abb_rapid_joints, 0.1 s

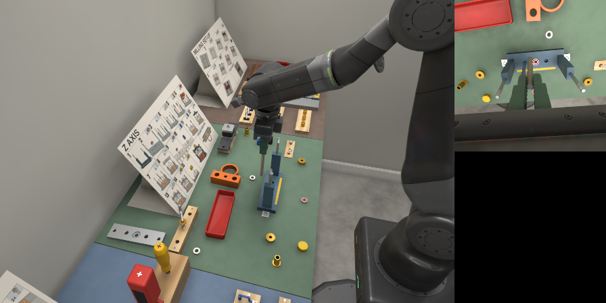R joints 18 30 92 0 58 -17, 471 -197 205, 0 0 -100, -1 -100 0, 9. Torso joints 481. Base. Camera 382 483 811, 21 -71 -67, -96 -27 -2
MoveAbsJ [17.5,29.6,92.0,0.2,58.3,-17.2], vmax, fine, tool0;
g_MoveTo 8.8;
Set_torso [481.0];
Set_base [0.0,0.0,0.0];

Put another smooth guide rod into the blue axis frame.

MoveAbsJ [22.1,32.1,95.0,-0.2,52.7,-21.6], vmax, fine, tool0;
g_MoveTo 0.0;
Set_base [0.1,0.2,0.0];
